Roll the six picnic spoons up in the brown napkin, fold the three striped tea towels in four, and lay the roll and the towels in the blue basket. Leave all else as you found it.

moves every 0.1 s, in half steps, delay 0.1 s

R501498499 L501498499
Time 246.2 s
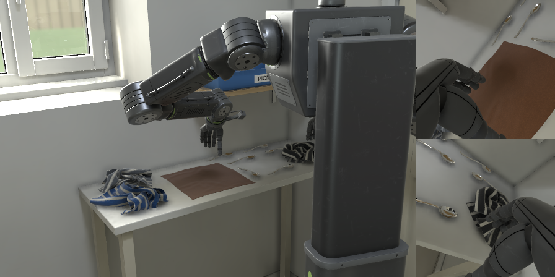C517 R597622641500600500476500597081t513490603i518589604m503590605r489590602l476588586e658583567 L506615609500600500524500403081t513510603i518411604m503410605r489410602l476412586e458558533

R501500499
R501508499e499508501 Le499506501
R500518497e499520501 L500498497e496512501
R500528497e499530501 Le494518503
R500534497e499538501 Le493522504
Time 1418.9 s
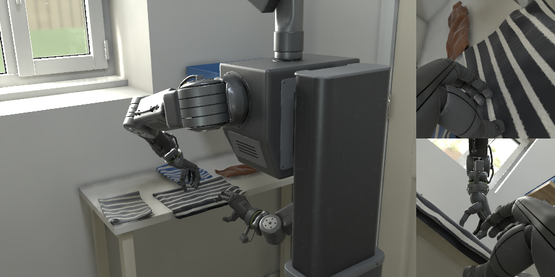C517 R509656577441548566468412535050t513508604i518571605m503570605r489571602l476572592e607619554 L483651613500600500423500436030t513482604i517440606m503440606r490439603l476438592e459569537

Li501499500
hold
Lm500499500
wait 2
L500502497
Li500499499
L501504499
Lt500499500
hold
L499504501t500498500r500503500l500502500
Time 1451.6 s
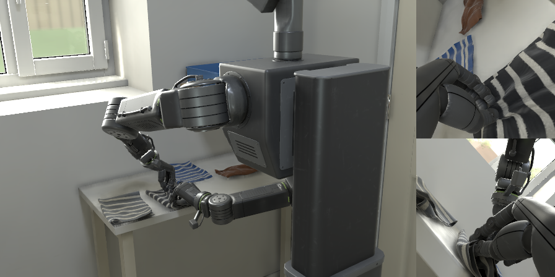C517 R472647576452560564448422535000t515535606i524543606m504541607r489538602l477540592e579622552 L463649607500600500432500427007t513470604i517450605m503450605r490450602l477449592e447567529

R499496501t498496499i495502499m499507499r500509500l500508500 Lt500505500i500495500m500495500r500495500l500495500
Rt498500499i497498499m499501499r500503500l500503500 Lt500501500i500499500m500499500r500499500l500498500
R499494501t499494499i498501498m500506499r500507500l500504500 Lt500504500i500496500m500496500r500496500l500495500
Rt500497499i499499498m500503499r500502500 Li500498500l500497500
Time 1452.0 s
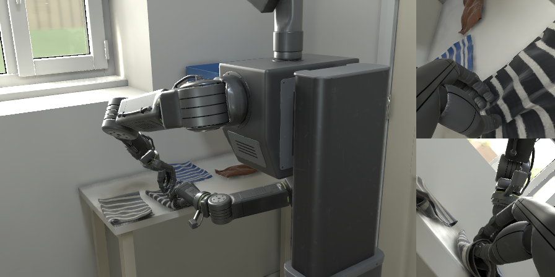C517 R472647576453560564448422535000t513534605i518547606m503545606r489544602l477546592e578622552 L463649607500600500432500427018t513476604i517445605m503445605r489445602l476444592e447567528

R499494501t500492499i499506498m501509499r500507500l500508500 Lt500505500i500495500m500495500r500495500l501495500
Rt500492500i500508500m500508500r500507500
R500496500t500494500i500507501m500505501 Ll500498500
Rt500498500l500504500
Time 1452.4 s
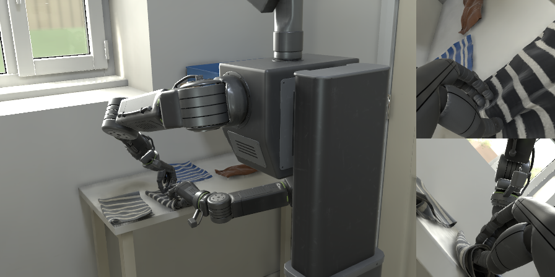C517 R471646576453560564448422535012t512527604i517551604m504552604r489551602l477552592e578622552 L463649607500600500432500427026t512480604i517441605m503441605r489441602l477439592e447567528

hold
hold
hold
R507498490 L501500499
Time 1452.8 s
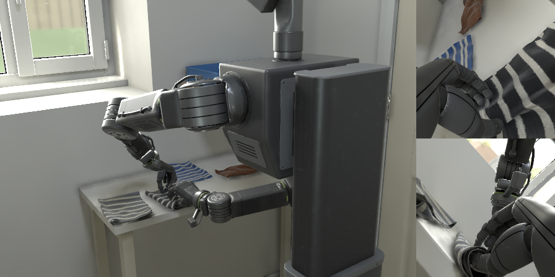C517 R471646577452560564448422535016t512525604i517554605m503554606r489554602l476556592e578622552 L463649607500600500432500427028t512481604i518440605m503440605r489440602l477438592e447567528

R513498482
R519498476
R521498475
R522498474
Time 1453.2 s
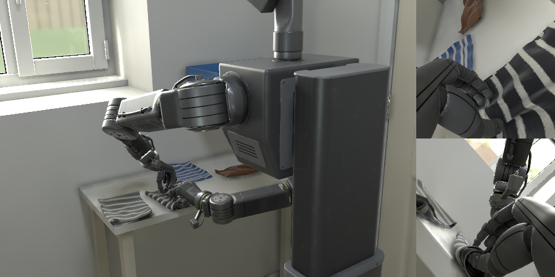C517 R473646574452560564448422535016t512525604i517554605m503554606r489554602l476556592e580622551 L463649607500600500432500427028t512481604i518440605m503440605r489440602l477438592e447567528

R522498474 L501498499
R522498474
R521498475t500499500r500501500 L501498499501500501500
R521494475 L501490499
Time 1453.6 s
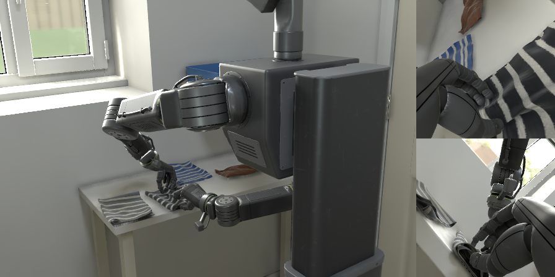C517 R477646569452560564448422535016t512525604i517554605m503554606r489554602l476556592e583623549 L463649607500600500432500427028t512481604i518440605m503440605r489440602l477438592e447567529

R523490478t500498500i500501500m500502499r500502500l500501500 L503482497t500501500
R527484482 L503468497
R530480485t500498500i500503500m500503500r500503500l500503500 L506456497m500499500r500499500l500499500
R531478487e527498505 L506448497
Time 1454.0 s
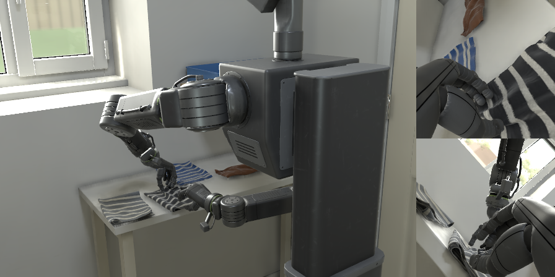C517 R481644566453560564448422535019t512523604i517555605m503555605r489556602l476557592e587623547 L463646607500600500432500427028t512481604i517440605m503440605r489440602l477438592e446565528

R533476488t500498500i500503500m500502500r500503500l500503500 L506446497i500499500
R531476490 L506446497
R530478491m500501500 L503448497
R521484491 L503464497
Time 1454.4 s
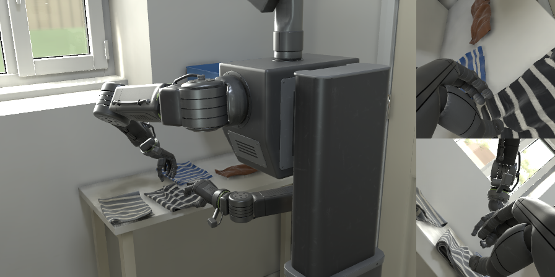C517 R486640564452561564448422535024t512521604i517558605m503558605r489559602l477560592e592623548 L464637607500600500432500427029t512481604i518439605m503439605r489439602l477437592e443557527

L503480497
R504496499
hold
hold
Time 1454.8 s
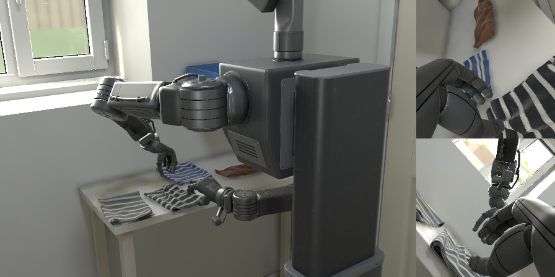C517 R488639564452560564448422535024t512521604i517558605m503558605r489559602l477560592e595623548 L464634607500600500432500427030t512481604i518439605m503439605r489439602l477437592e442554527

R529498519499500501500t501496500i500503500m500504500r500503500l500503500
R557496537496500504500
R579494552494500505500t500491500i500508500m500508500r500508500l500508500
R585494558493500507500t500497500i500503500m500502500r500502500l500503500
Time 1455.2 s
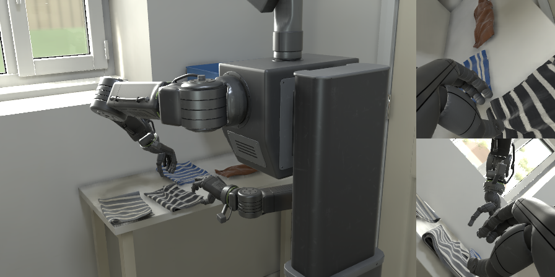C517 R494638567452561563449422536031t513518604i517561605m503561605r489562602l476563592e599622550 L464634606500600500432500427030t512481604i518439605m503439605r489439602l477437592e442554527

R586494559491498505500t500493500i500506500m500506500r500506500l500507499e584462548
R583494559491498505500t500498500i500502500m500502500r500502500l500502499e582456549
R583494559493498504500t500492500i500507500m500508500r500508500l500507500e579450546
R583496559494500505500t500498500i500502500m500502500r500502500l500502500e575446539
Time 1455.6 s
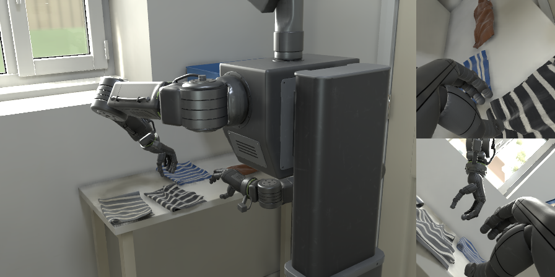C517 R510637579449563559451423540044t513511604i517568605m503568605r489568602l476571592e617614559 L464634607500600500432500427030t512481604i518439605m503439605r489439602l477437592e442554527

R583496556494500505500t500493500i500506500m500506500r500506500l501503500
R583496556493500507500t500498500i500502500m500501500r500501500
R582494557491498505500t500493500i500507500m500507500r500507500l500506499
R579494555493498504500t500490500i500511500m500511500r500511500l500509497
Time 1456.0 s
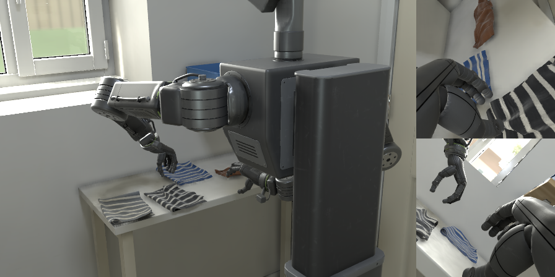C517 R522637588446563556453423543053t512506604i517572605m503572605r489572602l477574592e627606564 L464634607500600500432500427030t512481604i518439605m503439605r489439602l477437592e442554527

R556496538t500485499i500512500m500516500r501514500l500511496
R528498518499500501500t500488499i500508500l500508496
Ri500506499r500507500l500506497
Rl499504498
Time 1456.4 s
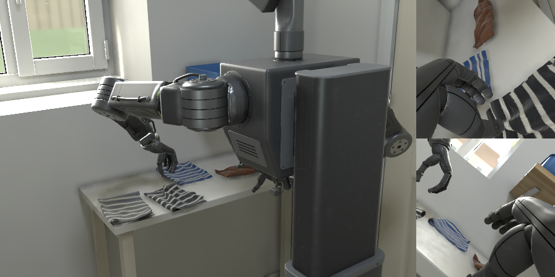C517 R531636594445564553454423544081t512492603i518585605m503588605r490587602l477583588e635597568 L464634607500600500432500427030t512481604i518439605m503439605r489439602l477437592e442554527

hold
hold
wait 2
R499500496
hold
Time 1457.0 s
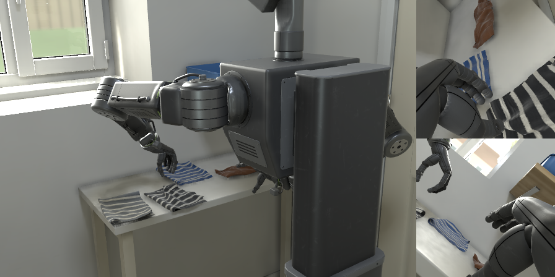C517 R531636594445564554454423544081t512490603i518588605m503588605r489590602l476587586e635597568 L464634607500600500432500427030t512481604i518439605m503439605r489439602l477437592e442554527

hold
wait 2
L513500502503500497500
L542500513512502489500
L585498529523500478500
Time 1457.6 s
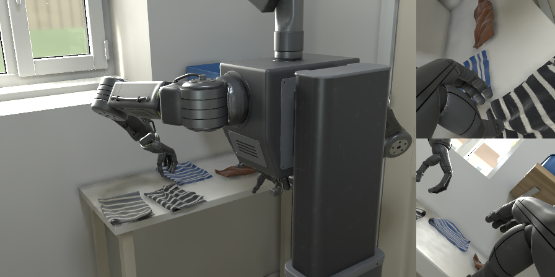C517 R531637594445564554454423544081t512490603i518588605m503588605r489590602l476587586e635597567 L465634607500600500432500427030t512481604i518439605m503439605r489439602l477437592e442554527

L627490547538496467500
L660474561549488456500
L669452568557476446500
L654428569560460444500
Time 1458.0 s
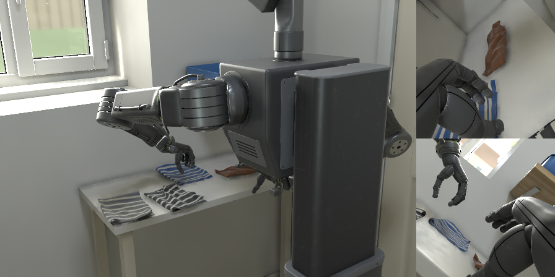C517 R531637594445564554454423544081t512490603i518588605m503588605r489590602l476587586e635597567 L484632615516597519435525428030t512482604i518439605m503439605r489439602l477437592e444562527

L616410564558444448500e539624477
L561402553549430459500e543628464
L498410535535420473500e548630452
L440432510515416486500e553628439
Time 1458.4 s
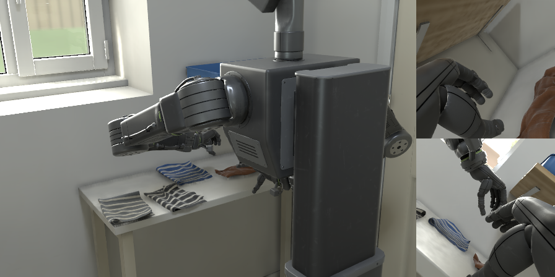C517 R531637594445564554454423544081t512490603i518588605m503588605r489590602l476587586e635597567 L507618628532576556469564430030t512482604i518439605m503439605r489439602l477437592e450581525

L394462479494416497500e556620431
L367498450473424501500e556608425
L359530421457436504500e554594424
L367552403448450503500e552578426
